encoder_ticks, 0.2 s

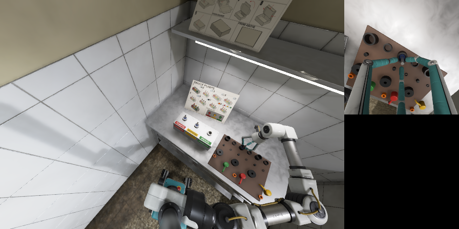R joints 83 71 -75 83 -94 95 -60, 532 -456 86, -1 0 -100, -32 -95 0, 26, tips 0 -20 199, 17 10 200, -17 9 200. Torso joints 334. Base. Camera 85 10 996, 51 17 -84, 31 -95 -1
2987,2852,1197,2990,976,3131,1368,26,0,-20,199,17,10,200,-17,9,200,334,0,0,2048

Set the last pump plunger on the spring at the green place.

2978,2852,1195,2991,974,3121,1369,26,0,-19,199,17,10,200,-17,9,200,334,0,0,2048
